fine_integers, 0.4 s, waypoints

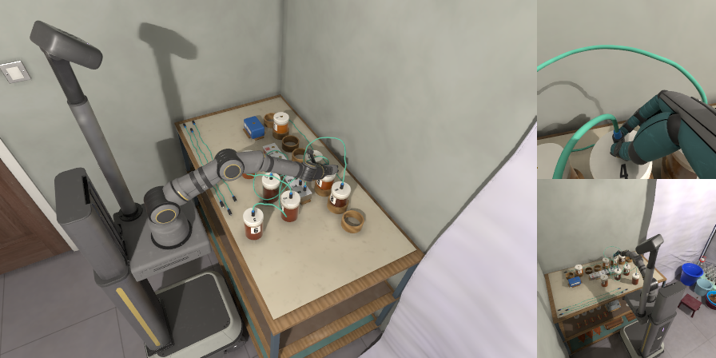R 756 26 157, 36 66 -65, 87 -50 -3, 3, tips 10 28 105, 13 49 106, 5 38 53. Base. Camera 72 -795 1187, 30 62 -73, 90 -43 0
75605,2551,15728,-21879,-12404,-9747,274,1005,2805,10487,1319,4880,10562,548,3798,5270,0,0,0

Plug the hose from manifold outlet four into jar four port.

75615,2530,15242,-21883,-12398,-9735,0,1293,4530,9899,1622,3215,9856,546,3803,5267,4,-49,0
